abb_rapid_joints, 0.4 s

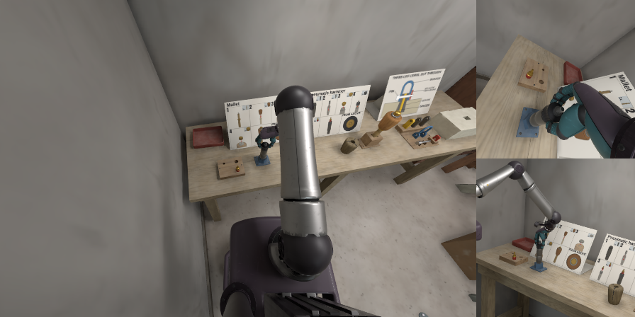R joints -1 67 -20 75 -113 -64 45, 595 10 158, 0 0 -100, 14 99 0, 34, tips 14 21 124, 24 69 125, 6 69 125, -10 41 57, -22 41 52. Torso joints 853. Camera 13 154 945, 53 0 -85, 1 -100 0
MoveAbsJ [-1.4,67.4,-20.5,74.8,-112.6,-63.7,45.4], vmax, fine, tool0;
g_MoveTo 33.8;
Set_thumb [14.2,20.6,124.3];
Set_index [24.2,69.4,125.3];
Set_middle [6.2,69.3,124.6];
Set_ring [-9.8,41.2,56.7];
Set_little [-21.7,40.8,51.6];
Set_torso [853.4];

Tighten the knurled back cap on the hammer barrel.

MoveAbsJ [-5.0,57.6,-14.6,98.8,-66.2,-28.5,48.9], vmax, fine, tool0;
g_MoveTo 18.8;
Set_thumb [17.8,46.3,117.4];
Set_index [22.2,57.0,122.2];
Set_middle [6.0,59.0,120.8];
Set_ring [-9.9,42.3,56.1];
Set_little [-21.2,40.7,51.7];
Set_torso [854.3];
